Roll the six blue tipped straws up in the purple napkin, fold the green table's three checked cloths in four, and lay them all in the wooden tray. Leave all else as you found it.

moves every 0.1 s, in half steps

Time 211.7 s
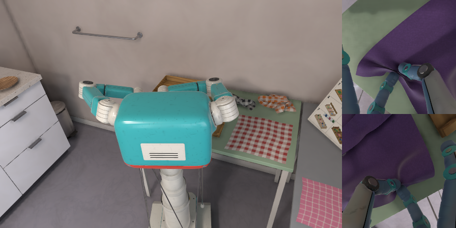C539 R473762559500600500468500405000t500493619i575500622m500504618r424500622e545705557 L433772576500600500522500597003t500508623i595500610m500491623r407500611e366694561

Lt500496500m500504500
L500502497t500495500m500505500
Lt500498499m500503499
Lt500484490i499500500m500523485r499500499
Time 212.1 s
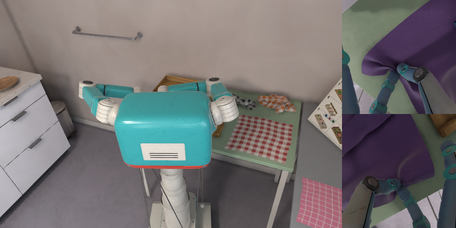C539 R473762559500600500468500405000t500493619i575500622m500504618r424500622e545705557 L433771576500600500522500597000t500506624i595500610m500492624r407500611e366694561

Lt500472477i497500502m500537466r501500501
Lt500466469i495500504m500542453r504500503
Li496500503r505500504
Li497500502r505500504
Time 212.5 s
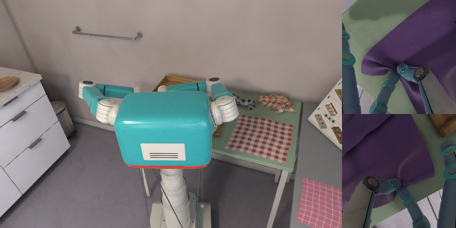C539 R473762559500600500468500405000t500493619i575500622m500504618r424500622e545705557 L433771576500600500522500597000t500506624i587500616m500494623r410500614e366694561

Li498500501m500541454r505500503
Lr503500502
L500498500i501500499r502500501
Lr504500502
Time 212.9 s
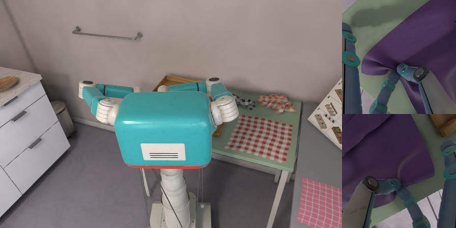C539 R473762559500600500468500405000t500493619i575500622m500504618r424500622e545705557 L433771576500600500522500597000t500506624i582500620m500494623r415500617e366694561

L498498499
L500492497r504500502
L500486500r504500502
L502480501r504500502
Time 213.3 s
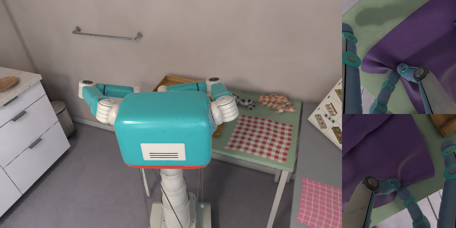C539 R473762559500600500468500405000t500493619i575500622m500504618r424500622e545705557 L433770576500600500522500597000t500506624i581500620m500494623r420500620e366694561

L502478501r504500502
L500476503
L502476504500502500500r502500501
L502478504
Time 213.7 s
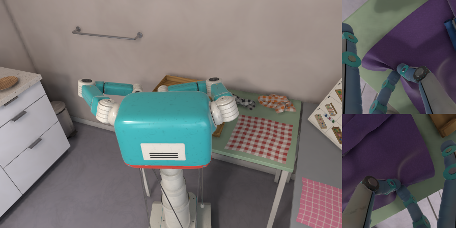C539 R473762559500600500468500405000t500493619i575500622m500504618r424500622e545705557 L434766577500600500523500597000t500506624i581500620m500494623r423500622e366691561

L502480504
L502484504r501500500
L502488501
L500490500
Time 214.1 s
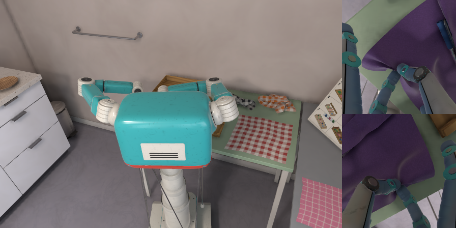C539 R473762559500600500468500405000t500493619i575500622m500504618r424500622e545705557 L434763578500600500523500597000t500506624i581500620m500494623r425500622e366689562

L500494500
hold
hold
hold
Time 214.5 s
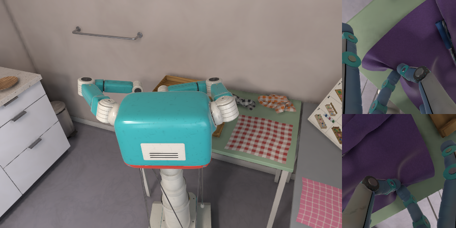C539 R473762559500600500468500405000t500493619i575500622m500504618r424500622e545705557 L434762578500600500523500597000t500506624i581500620m500494623r425500622e366689562

R500492503 L502494501
R502488507 L502488504
R507482511 L504480508
R509478515 L506476512500498500500
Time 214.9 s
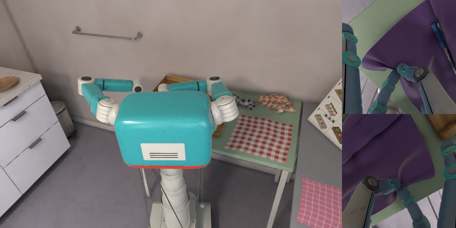C539 R474759561500600500468500405000t500493620i575500622m500504618r424500622e546703558 L435760579500600500523500597000t500506624i581500620m500494623r425500622e366688562

R509476517501502498500 L508472519
R511476521 L508472522
R512474524 L510474523
R512476524 L512476524
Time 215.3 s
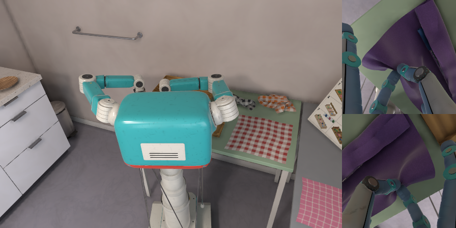C539 R476754566501600500467500406000t500493620i575500622m500504618r424500622e548700558 L437754584500600500522500598000t500506624i581500620m500494623r425500622e369686563

R513478525 L513478525
R512482527 L513482525
R512484530 L514484528
R514486528 L514486531
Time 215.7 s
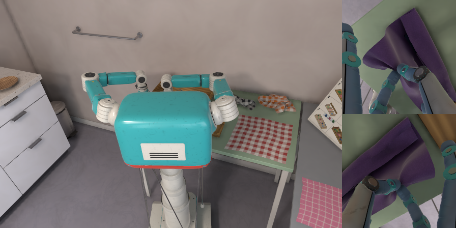C539 R479751573501600500467500406000t500493620i575500622m500504618r424500622e550697559 L440751591500600500522500598000t500506624i581500620m500494623r425500622e372685566

R515490529 L514490531
R515494529 L515494529
R514496531 L514496531
R512498530 L514498531
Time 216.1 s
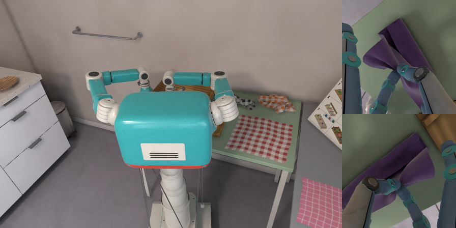C539 R482750580501600500467500406000t500493620i575500622m500504618r424500622e552696559 L443750598500600499522501598000t500506624i581500620m500494623r425500622e377685568

R514502528 L514502528503500500500
R515504529 L514506528
R515508529502500501500 L514508528
R514512528 L514510528
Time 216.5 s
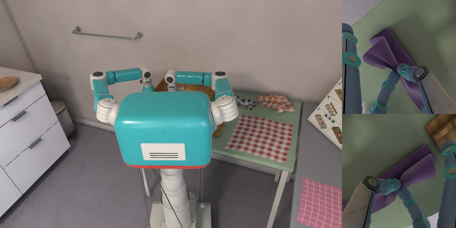C539 R485752586500600500467500406000t500493620i575500622m500504618r424500622e553697559 L446752605500600500522500598000t500506624i581500620m500494623r425500622e383687570

R512514527 L512514527
R512516524 L510516526e528506509
R511520521 L510518523
R510522520 L511520519
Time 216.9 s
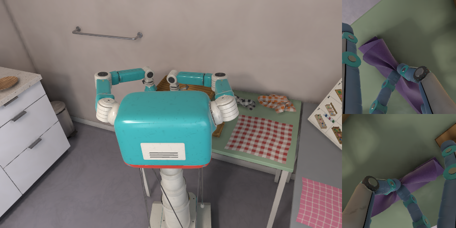C539 R488757592500600500467500406000t500493620i575500622m500504618r424500622e553698558 L449757610500600500522500598000t500506624i581500620m500494623r425500622e388688572

R508524516 L508526516
R506524515 L506526515
R505528509 L505528509
R505530506 L505530506
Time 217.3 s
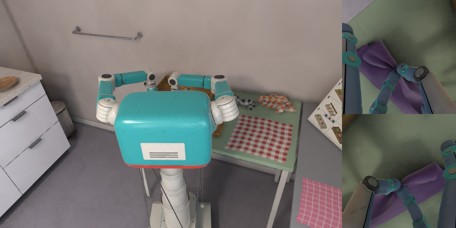C539 R490763595500600500467500406000t500493620i575500622m500504618r424500622e552701558 L450763613500600500522500598000t500506624i581500620m500494623r425500622e392693572

R502528504 L502528504
R502524501 L500524503
R500518497 L500518500
R500512497 L500512497
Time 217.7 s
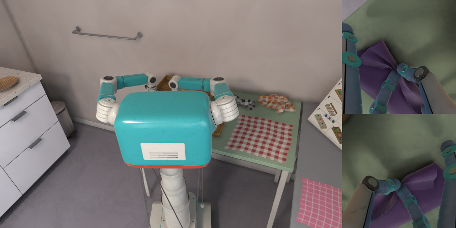C539 R490768596500600500467500406000t500493620i575500622m500504618r424500622e551705557 L451768614500600500522500598000t500506624i581500620m500494623r425500622e394696572

L500504497
hold
hold
R500498500501500498500 L501496498501500498500
R500498500504500498500 L501496498504500498500
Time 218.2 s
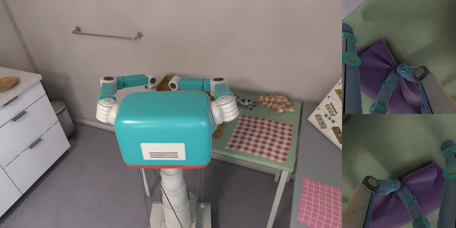C539 R490769596501600501467501406000t500493620i575500622m500504618r424500622e551705557 L451769614500600501522499597000t500506624i581500620m500494623r425500622e394697572

R500496497507500498500 L500496497507502498500
R500496497510500497500 L500496497510502497500
R500496497512500494500 L500496497511500496500
R500496497512500494500 L498498499512500494500
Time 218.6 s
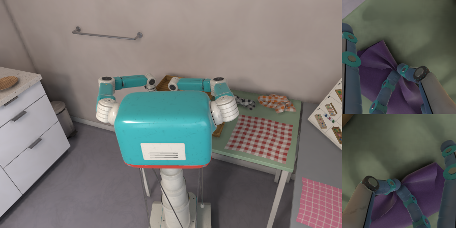C539 R490769596503600508467508406000t500493620i575500622m500504618r424500622e551704557 L451769614503600507523492597000t500506624i581500620m500494623r425500622e391696571

R498496499512498494500 L498498499512502494500
R501496498512498494500 L498498499512502494500
R500496497512500494500 L500496497512500494500
R501496498512500494500 L500496497514500495500
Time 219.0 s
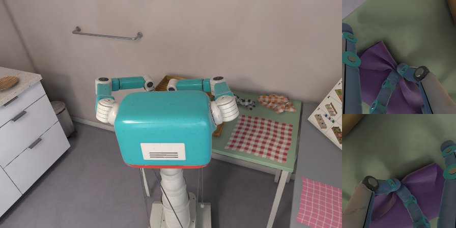C539 R490769596508598517468518407000t500493620i575500622m500504618r424500622e551703557 L451769614507598516523483596000t500506624i581500620m500494623r425500622e386697570

R500498497512500494500 L501496498514502495500
R500498497512500494500 L501498498512502494500
R498496499512500494500t500524479m500470470 L498498499512502494500
R498496499512500494500 L500498497512502494500e485496496
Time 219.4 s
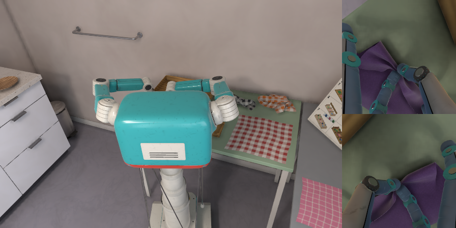C539 R490769596512596525469528409000t500493620i575500622m500504618r424500622e550703558 L451769614512596526523472593000t500506624i581500620m500494623r425500622e383697569

R500496497511500496500e495492504 L500496497512502494500
R501496498511500496500 L501494498511500496500
R500496500508500496500 L500496497507500498500
R500498497505500496500 L500498497504500498500
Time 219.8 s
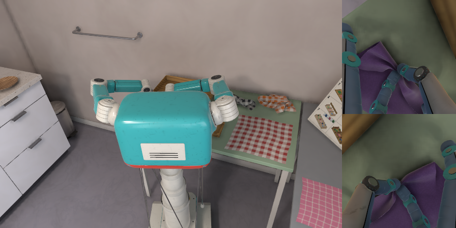C539 R490768596515593532470536411000t500493620i575500622m500504618r424500622e549702558 L451769614515593532523465591000t500506624i581500620m500494623r425500622e380696568

L500498500504500498500
hold
hold
Lt500467469m500540455
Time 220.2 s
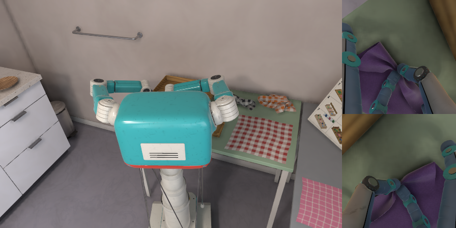C539 R490769596516593533471537412000t500493620i575500622m500504618r424500622e549701558 L451769615516593534523463590000t500506624i581500620m500494623r425500622e380697568

Rt500518487i505500497m500477481r495500497 Lt500475479i507500496m500532470r494500497
Rt500504497i512500494m500495497r488500493 Lt500493492i512500492m500511490r488500494
Rt500493503i516500491m500510505r485500491 Lt500507499i509500494m500493500r484500491
Rt500491503i513500491m500512505 Lt500509500i509500492m500490501
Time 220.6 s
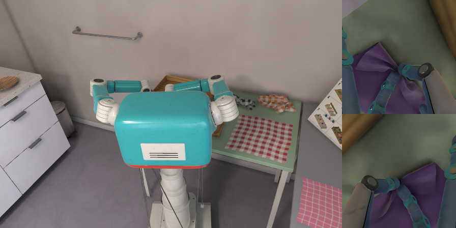C539 R490769596516593533471537412004t500490621i589500615m500507620r412500615e549701558 L451769615516593534523463590003t500509622i590500614m500493621r411500615e380697568

Rt500491503m500513505r491500493 Lt500510501m500488502r491500493
Rt500496501m500506502r493500495 Lt500505501m500493502
Lt500501500m500498500
Rt500501500 Lr497500497
Lm500501500r497500497
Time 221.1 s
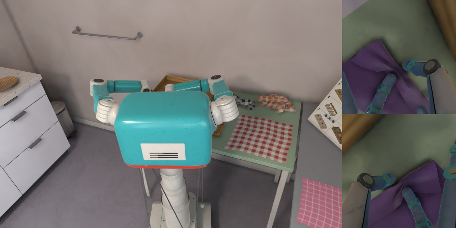C539 R490769596516593533471537412018t500484623i590500614m500516623r404500609e549702558 L451769615516593534523463590018t500516623i595500609m500484623r407500611e380697568

Lr497500497
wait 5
R500498500
R500498503 L502500501
R500498503 L503502502
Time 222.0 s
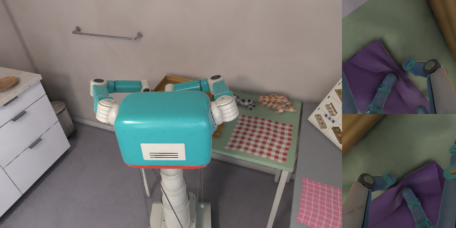C539 R490769597516593533471537412018t500485623i590500614m500516623r404500608e549702558 L451769615516593534523463590017t500516623i596500608m500485623r407500611e380697568

R500500500 L502502501
hold
hold
R502498501 L500498500
